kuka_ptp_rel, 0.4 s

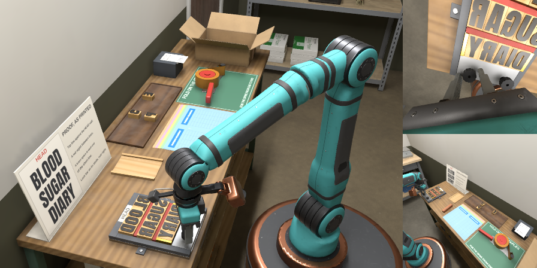R joints -25 -2 113 0 68 -160, 565 234 49, -1 0 -100, 8 -100 0, 38. Camera 662 1046 942, -13 -81 -57, -99 14 2

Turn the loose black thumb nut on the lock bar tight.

PTP_REL {A1 0.00, A2 -0.09, A3 0.15, A4 -0.01, A5 -0.42, A6 0.17}
GRIP(17.8)
